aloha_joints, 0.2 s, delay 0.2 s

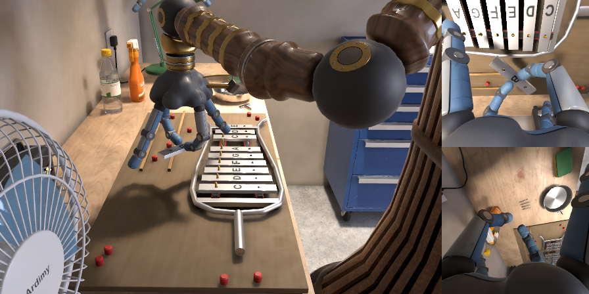R joints 64 81 -81 78 79 -96 -110, 728 -570 310, 0 0 -100, -54 84 0, 23, tips 0 -21 179, 146 0 158, 0 21 179, -144 0 159. L joints 44 53 -90 104 53 -98 10, 629 137 107, 1 1 -100, -69 72 0, 18, tips 0 18 163, 132 0 169, 0 -19 164, -129 0 171. Torso joints 525. Base. Camera 534 932 499, 1 -90 -44, -100 -1 0
[0.771, 0.928, -1.562, 1.808, 0.929, -1.718, 0.180, 0.09, 0.000, 0.018, 0.163, 0.132, 0.000, 0.169, 0.000, -0.019, 0.164, -0.129, 0.000, 0.171, 1.115, 1.413, -1.422, 1.361, 1.384, -1.677, -1.921, 0.12, 0.000, -0.021, 0.179, 0.146, 0.000, 0.158, 0.000, 0.021, 0.179, -0.144, 0.000, 0.159, 0.525, 0.000, 0.000, 0.000]

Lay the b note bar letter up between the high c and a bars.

[0.666, 0.941, -1.663, 1.920, 0.943, -1.704, -0.005, 0.01, 0.000, 0.005, 0.153, 0.135, 0.000, 0.166, 0.000, 0.000, 0.149, -0.134, 0.000, 0.167, 1.115, 1.413, -1.421, 1.362, 1.384, -1.677, -1.920, 0.12, 0.000, -0.021, 0.179, 0.146, 0.000, 0.158, 0.000, 0.021, 0.179, -0.146, 0.000, 0.158, 0.525, 0.000, 0.000, 0.000]
